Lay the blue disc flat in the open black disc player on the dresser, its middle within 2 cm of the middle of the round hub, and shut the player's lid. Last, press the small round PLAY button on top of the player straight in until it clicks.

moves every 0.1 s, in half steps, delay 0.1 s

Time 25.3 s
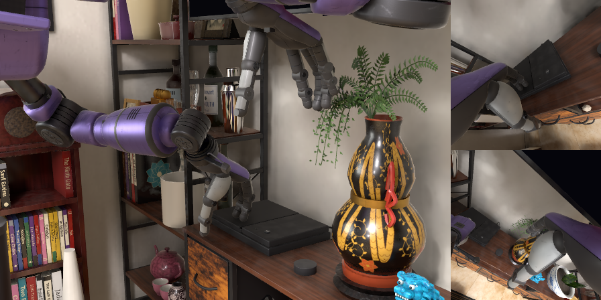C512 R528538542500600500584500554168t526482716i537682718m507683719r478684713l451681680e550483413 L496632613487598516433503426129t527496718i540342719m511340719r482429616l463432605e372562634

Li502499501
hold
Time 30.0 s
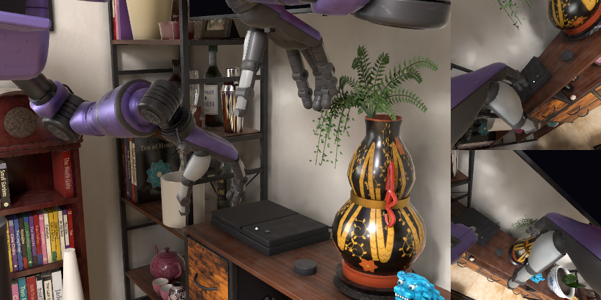C512 R528538542500600500584500554168t526482716i537682718m507683719r478684713l451681680e550483413 L487610589489596526416505446130t527496718i541341719m511340719r482429616l463432605e377558635

hold
hold
hold
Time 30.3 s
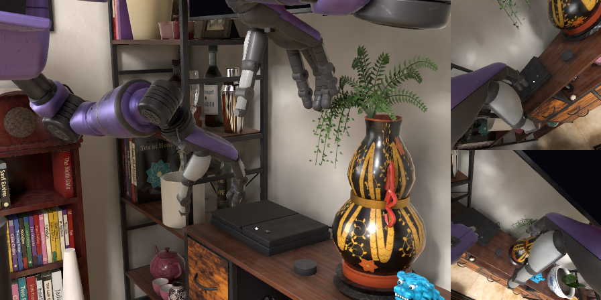C512 R528538542500600500584500554168t526482716i537682718m507683719r478684713l451681680e550483413 L487610589489596526416505446130t527496718i541341719m511340719r482429616l463432605e377558635

hold
hold
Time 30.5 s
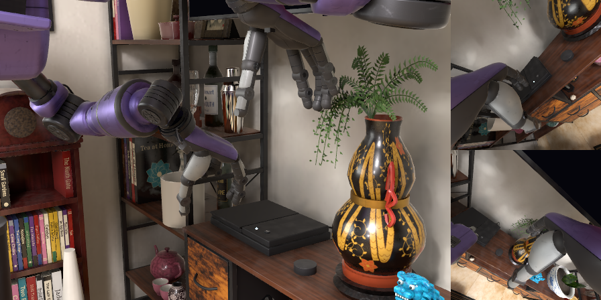C512 R528538542500600500584500554168t526482716i537682718m507683719r478684713l451681680e550483413 L487610589489596526416505446130t527496718i541341719m511340719r482429616l463432605e377558635

done
